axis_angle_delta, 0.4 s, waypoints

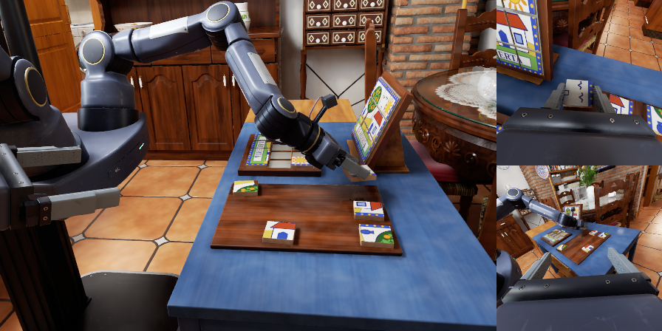R 323 -417 242, 64 74 -23, 73 -67 -14, 110. L 706 -11 69, 80 19 -57, 23 -97 0, 55. Base. Camera 577 -806 435, -13 90 -41, 99 12 -5

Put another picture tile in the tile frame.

right position: 0.0 0.0 0.0; rotation: -0.77 -0.64 0.01 0.1
left position: -4.1 6.2 0.9; rotation: 0.01 -0.01 1.00 25.2; gripper: 4.6
base: 0.0 0.0 0.0
